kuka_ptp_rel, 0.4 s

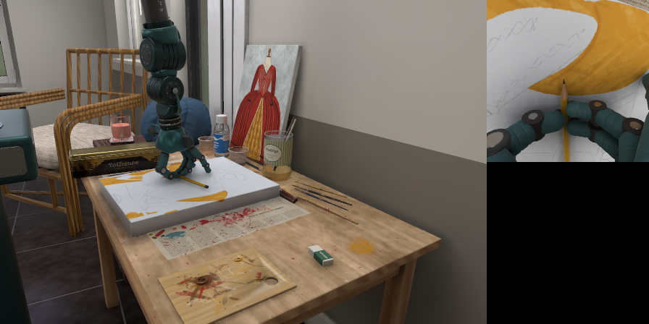R joints -12 56 123 0 -6 -5, 485 101 42, 12 3 -99, 95 29 12, 1, tips 0 -13 128, 35 83 143, 12 6 131, -12 6 131, -35 82 143. Camera 157 -775 388, 50 81 -31, 85 -52 1

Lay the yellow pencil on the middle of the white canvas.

PTP_REL {A1 0.04, A2 -0.68, A3 0.39, A4 -0.01, A5 0.29, A6 -0.05}
GRIP(3.7)
SET_thumb({thumb_x 0.0, thumb_y -2.0, thumb_z 1.0})
SET_middle({middle_x 0.0, middle_y 4.0, middle_z 1.1})
SET_ring({ring_x 0.0, ring_y 4.6, ring_z 1.5})
